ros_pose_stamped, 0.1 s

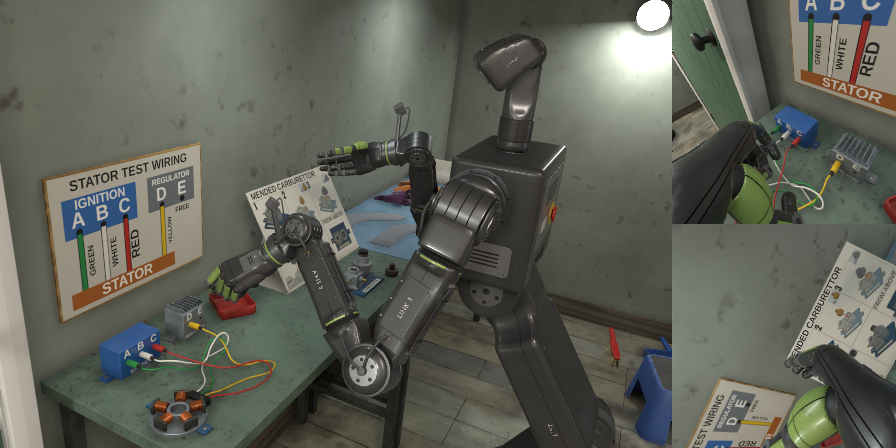R 469 -58 1188, 68 73 -7, 66 -66 -36, 96, tips 15 -12 123, 21 106 124, 4 106 125, -13 107 122, -28 104 102. L 491 292 952, 43 -24 -87, -50 -86 -1, 25, tips 16 -19 106, 16 -74 107, 6 -44 74, -10 -40 66, -21 -39 60. Base. Camera -193 1130 1511, 44 -83 -35, -87 -49 6
right_pose: {position: {x: 0.4692, y: -0.0582, z: 1.1881}, orientation: {x: -0.714, y: -0.162, z: -0.565, w: 0.381}}
right_gripper: {position: 0.0960}
right_thumb: {thumb_x: 0.0149, thumb_y: -0.0120, thumb_z: 0.1231}
right_index: {index_x: 0.0211, index_y: 0.1056, index_z: 0.1242}
right_middle: {middle_x: 0.0039, middle_y: 0.1063, middle_z: 0.1253}
right_ring: {ring_x: -0.0125, ring_y: 0.1067, ring_z: 0.1216}
right_little: {little_x: -0.0282, little_y: 0.1043, little_z: 0.1022}
left_pose: {position: {x: 0.4910, y: 0.2924, z: 0.9521}, orientation: {x: 0.933, y: -0.253, z: 0.248, w: 0.060}}
left_gripper: {position: 0.0249}
left_thumb: {thumb_x: 0.0162, thumb_y: -0.0191, thumb_z: 0.1062}
left_index: {index_x: 0.0164, index_y: -0.0745, index_z: 0.1073}
left_middle: {middle_x: 0.0063, middle_y: -0.0436, middle_z: 0.0739}
left_ring: {ring_x: -0.0099, ring_y: -0.0401, ring_z: 0.0662}
left_little: {little_x: -0.0215, little_y: -0.0387, little_z: 0.0597}
base: {forward: 0.0000, left: 0.0000, turn_left: 0.000}

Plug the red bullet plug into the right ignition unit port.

finished: true
